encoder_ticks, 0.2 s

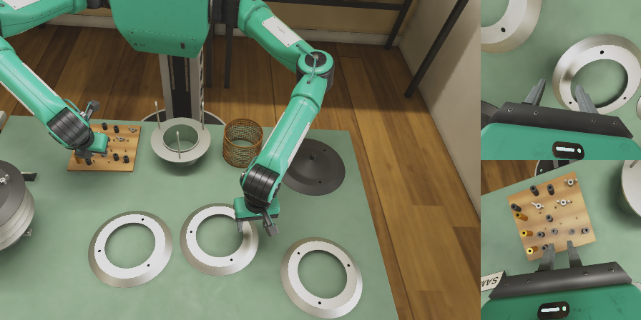R joints 99 23 -109 84 -61 88 -125, 576 -95 81, -38 0 -92, 0 100 0, 25. L joints 93 41 -105 64 -83 79 -143, 734 386 49, 0 1 -100, 26 -96 -1, 62. Torso joints 556. Camera 1215 336 945, -62 -1 -79, -11 99 8
3172,2311,804,2998,1352,3044,624,25,3106,2517,853,2775,1108,2949,420,62,556

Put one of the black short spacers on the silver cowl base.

3179,2321,807,3017,1355,3045,633,25,3106,2518,853,2776,1108,2949,421,62,556
